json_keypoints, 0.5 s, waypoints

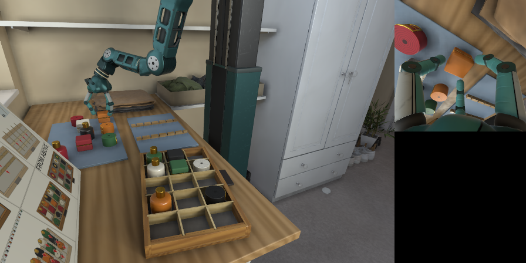R 355 -302 818, 0 0 -100, -100 -1 0, 67, tips 0 -42 152, 36 21 153, -37 21 153. Base. Camera 382 768 1179, -39 -82 -42, -91 42 3
{"arm": {"points": [354.7, -301.7, 937.9, 398.5, -301.6, 817.9, 311.1, -302.5, 817.9], "thumb": [0.0, -42.1, 152.5], "index": [36.2, 20.9, 153.0], "middle": [-36.5, 21.1, 152.8]}, "base": [0.0, 0.0, 0.000]}

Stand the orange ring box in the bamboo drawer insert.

{"arm": {"points": [354.4, -301.6, 933.2, 391.3, -301.7, 813.3, 318.1, -302.5, 813.1], "thumb": [0.0, -34.1, 152.5], "index": [28.1, 15.9, 153.0], "middle": [-28.5, 17.1, 152.8]}}
